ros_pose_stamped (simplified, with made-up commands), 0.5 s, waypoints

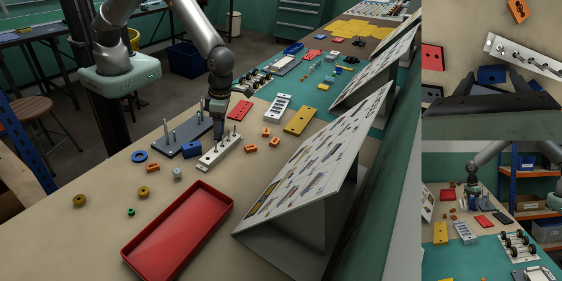R 655 -42 34, 0 0 -100, 44 -90 0, 74. Camera 1042 -588 516, -48 62 -63, 79 61 0
pose: {position: {x: 0.6551, y: -0.0417, z: 0.0340}, orientation: {x: 0.974, y: 0.226, z: 0.001, w: 0.001}}
gripper: {position: 0.0740}

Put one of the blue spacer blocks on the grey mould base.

pose: {position: {x: 0.6552, y: -0.0418, z: 0.0345}, orientation: {x: 0.973, y: 0.230, z: 0.001, w: 0.002}}
gripper: {position: 0.0457}
